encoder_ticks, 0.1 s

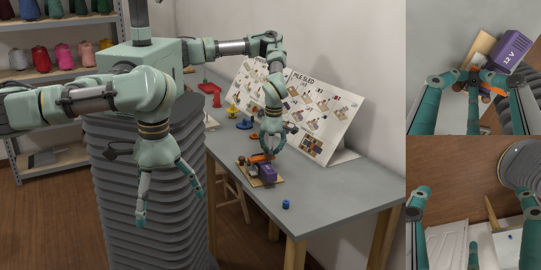R joints 7 101 6 115 -116 119 75, 327 -484 290, 0 0 -100, 0 100 0, 142, tips 0 -82 147, 71 41 147, -71 41 147. L joints 96 32 -114 112 -117 81 -28, 444 140 95, 0 0 -100, 10 -99 0, 21, tips 0 20 146, 15 -9 145, -16 -9 146. Torso joints 411. Base. Camera 648 -1017 732, -34 83 -44, 93 37 -3
2125,3193,2111,3352,733,3403,2901,142,0,-82,147,71,41,147,-71,41,147,3140,2415,746,3324,720,2971,1732,21,0,20,146,15,-9,145,-16,-9,146,411,0,0,2048

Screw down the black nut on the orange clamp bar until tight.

2127,3192,2110,3352,733,3404,2901,142,0,-82,147,71,41,147,-71,41,147,3177,2399,692,3327,756,2916,1320,6,0,5,139,-3,3,135,4,2,134,411,0,0,2048
